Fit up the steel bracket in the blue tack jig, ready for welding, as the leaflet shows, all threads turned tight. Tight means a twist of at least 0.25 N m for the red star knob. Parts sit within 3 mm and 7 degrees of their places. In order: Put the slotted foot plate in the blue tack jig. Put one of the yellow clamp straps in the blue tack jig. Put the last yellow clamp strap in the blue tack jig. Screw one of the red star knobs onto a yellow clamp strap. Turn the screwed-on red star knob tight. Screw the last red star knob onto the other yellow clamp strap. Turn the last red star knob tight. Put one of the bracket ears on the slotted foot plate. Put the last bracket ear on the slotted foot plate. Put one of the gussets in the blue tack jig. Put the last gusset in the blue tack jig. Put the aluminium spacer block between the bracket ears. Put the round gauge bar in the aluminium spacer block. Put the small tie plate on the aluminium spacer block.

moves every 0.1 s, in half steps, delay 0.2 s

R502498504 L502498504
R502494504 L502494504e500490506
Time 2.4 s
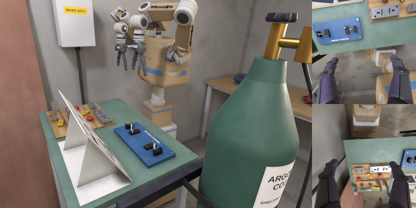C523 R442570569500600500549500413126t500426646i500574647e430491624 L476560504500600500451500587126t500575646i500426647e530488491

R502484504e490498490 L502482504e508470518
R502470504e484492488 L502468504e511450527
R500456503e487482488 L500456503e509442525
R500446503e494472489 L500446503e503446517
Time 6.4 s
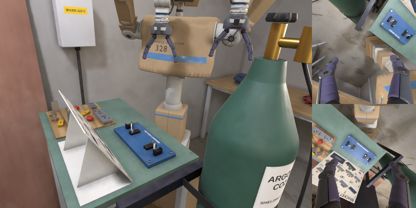C523 R505537468500600501595500469126t500426646i500574647e456464499 L574527443500600500405499531126t500575646i500426647e618451476

B511520533
B508514523
B504507511
hold
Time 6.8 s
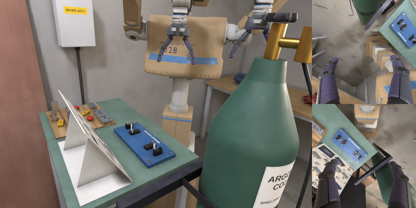C523 R521537458500600500598500481126t500426646i500574647e469464481 L592527442500600500402500519126t500575646i500426647e634451479

hold
hold
hold
hold
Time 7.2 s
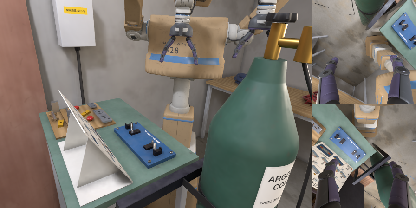C523 R522537458500600500598500482126t500426646i500574647e472464478 L594527442500600500402500518126t500575646i500426647e636451480

hold
hold
hold
R487504505500498500500t500507500i500493500
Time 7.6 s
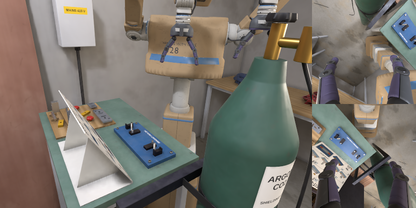C523 R523537457500600500598500482126t500426646i500574647e473465478 L595527441500600500402500518126t500575646i500426647e636451480

R476512508500496500500t500512500i500488500e477500498
R455524510500492500500t500511500i500489500e455496501
R437534512500488500500t500509499i500490499e438494507
R420546515500486500500t500506500i500489500e425496512
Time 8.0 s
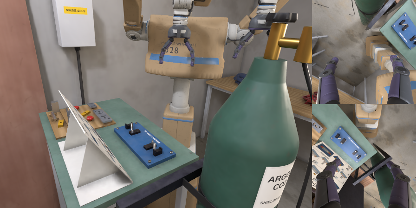C523 R519539458500600500599500484112t500435646i500564647e470465478 L594527441500600500402500518126t500575646i500426647e636451480

R410550517500484500500t500505500i500489500e418506508
R409552518500484500500t500506500i500488500e418520502
R410554517500484500500t500507500i500489500e418530502
R408554515500484500500t500508500i500496500e420534507
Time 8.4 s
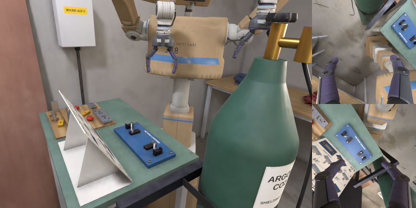C523 R502549460500600500600500495091t500444646i500551647e454464480 L594527441500600500402500518126t500575646i500426647e636451480

R410552517500484500500t500508500i500496500e423534512
R407554517500484500500t500508500
R407552517501484501500t500499500i500494500
R410552517500484503500t500509500i500478497
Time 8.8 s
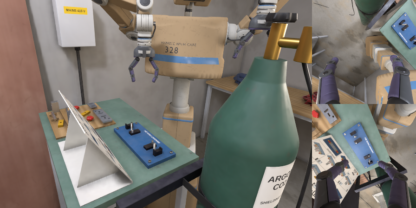C523 R482562463501600500600499507073t500454646i500543647e437471481 L594527441500600500402500518126t500575646i500426647e637451480

R410554517499484501500t500502500i500500499 L500498503
R409554518499484501500i500502500
R407552517499482501500t500498500i500511501e438544546
R411552521499482501500e445540550
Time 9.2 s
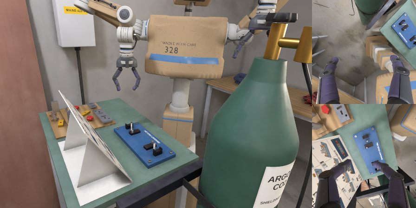C523 R463574466501600500598499519058t500459646i500534646e420481487 L594527441500600500402500518126t500575646i500426647e637451480

R414554527499484501500e445552555
R418556538499484501500
R425554547499484501500
R432554560499482501500
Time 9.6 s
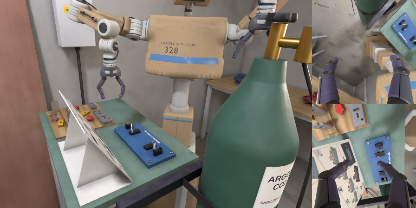C523 R443586471501600500595499532067t500458646i500541647e407492499 L594527441500600500402500518126t500575646i500426647e637452480

R444552568499484501500
R454548578499484501500
R460546586500484503500e479554598 Le496498496
R467544590500486503500e492550605
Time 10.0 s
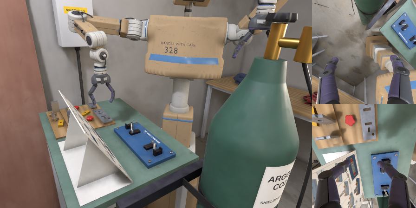C523 R429599484501600500590499543067t500458646i500542647e397503516 L594527441500600500402500518126t500575646i500426647e637452480

R470546593501488501500
R473550587500488500500
R477558580499488501500e508512576
R483566559499490501500e505502532
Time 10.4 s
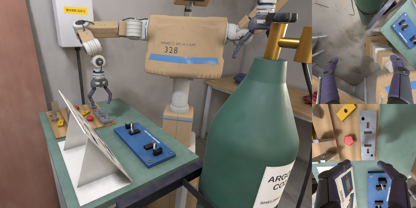C523 R422609503501600500585499552067t500458646i500542647e395513539 L594527442500600500402500518126t500575646i500426647e636451480

R488566536e500502494
R496552516
R500532506
R503512503
